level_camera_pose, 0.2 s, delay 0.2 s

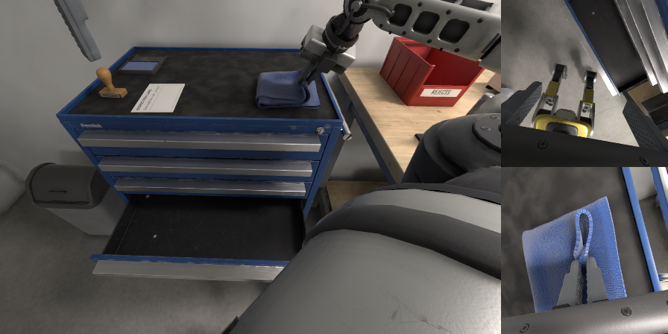R 143 259 546, -29 87 39, 94 34 -7, 8. L -185 63 159, 0 100 0, 73 0 68, 110. Camera 1260, 0 74 67, 100 0 0
R536565386471587539594534493008 L454516290500600500573500568110

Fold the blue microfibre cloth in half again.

R536565386471587539594534493023
